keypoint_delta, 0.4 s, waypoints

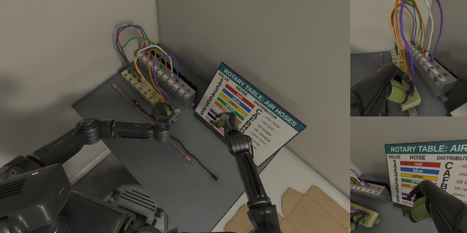R 182 860 382, -54 74 40, 70 14 70, 13, tips 15 28 124, 15 66 125, 6 44 74, -10 41 66, -22 39 60. L -16 963 486, 45 76 47, 68 6 -73, 1, tips 15 -35 124, 19 -57 127, 7 -45 63, -11 -43 55, -23 -42 51. Base. Camera 1034, 1 91 42, 100 -1 0

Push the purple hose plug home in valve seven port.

R500500501t500500500i500500500m500500500r500500500l500500499 L500508499497500504503500497t504465482i505536479m500500500r500500500l500500500
